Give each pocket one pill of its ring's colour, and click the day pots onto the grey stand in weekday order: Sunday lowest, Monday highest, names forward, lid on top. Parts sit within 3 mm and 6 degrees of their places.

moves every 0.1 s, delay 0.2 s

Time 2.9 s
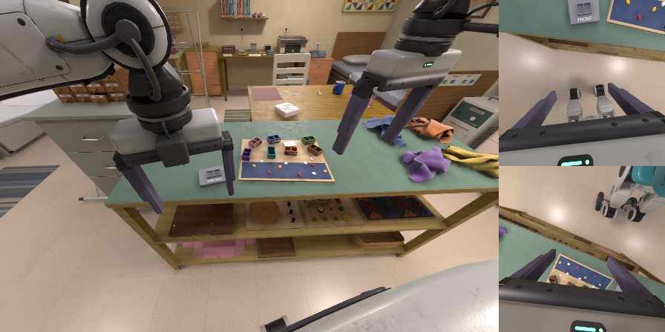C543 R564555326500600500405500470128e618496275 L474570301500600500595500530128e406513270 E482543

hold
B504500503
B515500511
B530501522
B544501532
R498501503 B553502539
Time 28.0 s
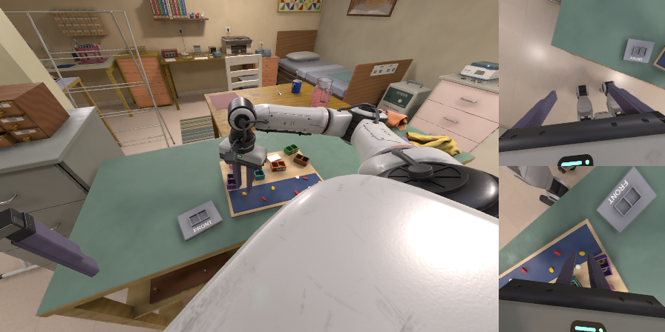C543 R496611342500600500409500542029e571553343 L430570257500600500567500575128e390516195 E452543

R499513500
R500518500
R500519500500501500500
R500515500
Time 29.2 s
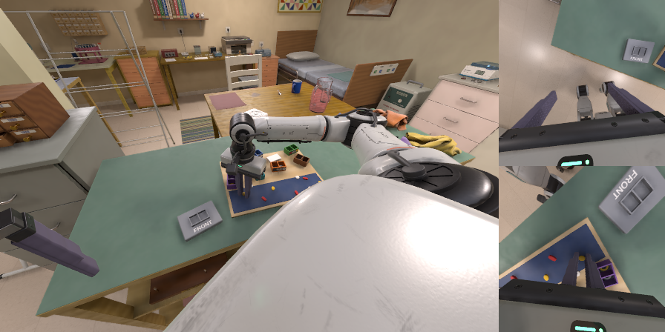C543 R496620342500600500410500543016e571555342 L430570257500600500567500575128e390516195 E452543

R498476501500497500500
R492483506500489500500
R484494512500480499500
R478500517500473499500
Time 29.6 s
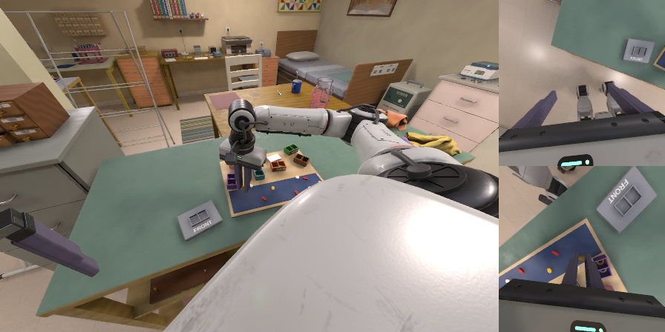C543 R495611343499600500408499539016e571553343 L430570257500600500567500575128e390516195 E452543

R476503519500470500500
R482506514500477500500
R490507508501486500500
R496505504
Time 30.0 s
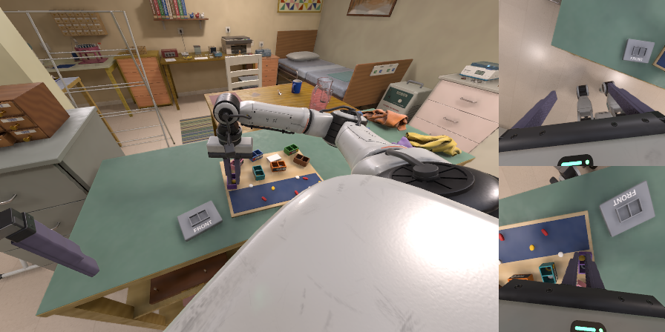C543 R486612350500600499400500500016e561555345 L430570257500600500567500575128e390516195 E452543

R499502501500498501500
hold
hold
hold
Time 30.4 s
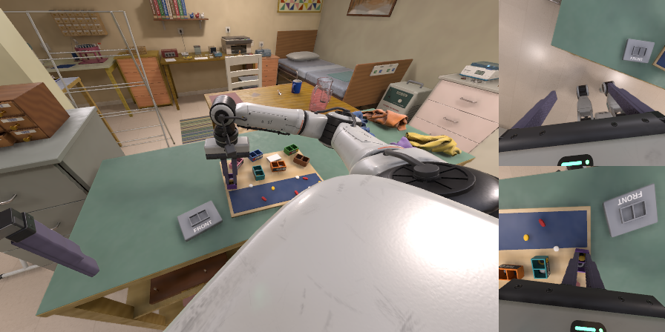C543 R484613352500600500400500491016e558556346 L430570257500600500567500575128e390516195 E452543

hold
R500493500
R500484500
R499470500
R500460500
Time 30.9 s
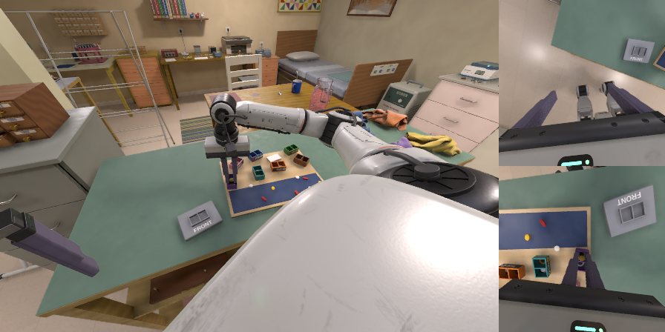C543 R484611351500600500400500492016e559556346 L430570257500600500567500575128e390516195 E452543

R500466499e496484504
R500479500e498484503
R500491501500501499500e499490502
R500498500
